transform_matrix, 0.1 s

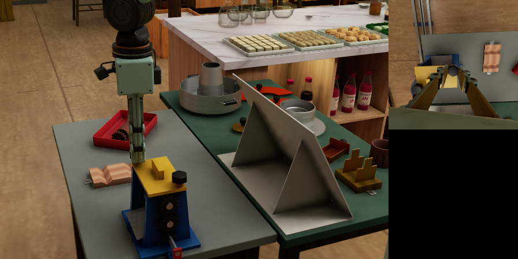R 577 -466 205, 0 0 -100, -17 -99 0, 34. Base. Camera 811 558 756, -31 -85 -43, -94 34 1
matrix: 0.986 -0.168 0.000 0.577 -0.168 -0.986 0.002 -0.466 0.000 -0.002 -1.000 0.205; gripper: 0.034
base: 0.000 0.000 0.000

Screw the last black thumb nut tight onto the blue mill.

matrix: 0.898 -0.441 0.000 0.577 -0.441 -0.898 0.002 -0.466 0.000 -0.002 -1.000 0.204; gripper: 0.044
